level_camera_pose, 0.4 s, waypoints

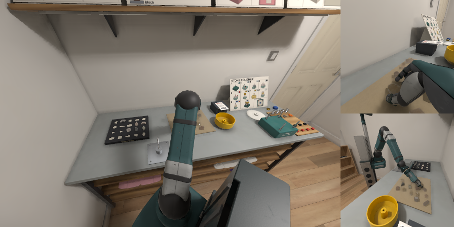R 118 656 779, -40 72 57, 82 0 57, 26, tips 15 18 125, 15 75 125, 6 44 74. Base. Head -51 39. Camera 1443, 0 63 78, 100 0 0
R529664445460572557582500557026t500500500i500500500m500500500 B500500500 E500500

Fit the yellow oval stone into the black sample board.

R530664445460572557582500557015t500509500i500492500
